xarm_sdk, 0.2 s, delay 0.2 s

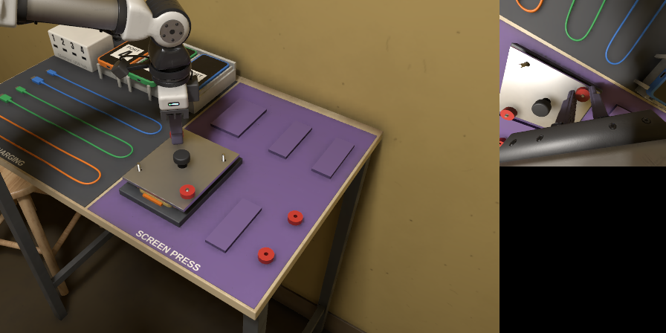R 756 77 902, 0 1 -100, 78 62 1, 25. Base. Camera 217 -361 1471, 64 33 -69, 48 -88 3
arm.set_servo_cartesian([756.4, 76.6, 901.7, 179.4, -0.3, 128.6])
arm.set_gripper_position(192)
base.move(0.0, 0.0, 0.0)

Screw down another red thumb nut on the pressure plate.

arm.set_servo_cartesian([756.4, 76.6, 901.7, 179.9, -0.3, 97.3])
arm.set_gripper_position(115)
base.move(0.1, 0.0, 0.0)
